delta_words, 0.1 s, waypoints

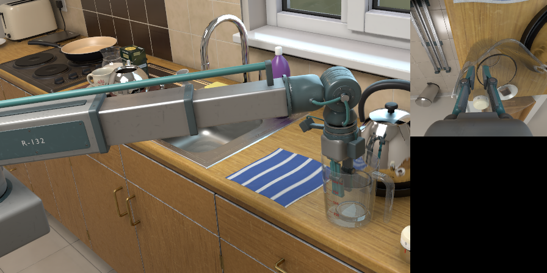R 228 622 939, 5 100 3, 77 -5 63, 16. Camera 1615, -5 45 89, 99 10 0

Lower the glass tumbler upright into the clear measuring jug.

R near 1 tipaway 0 close 5
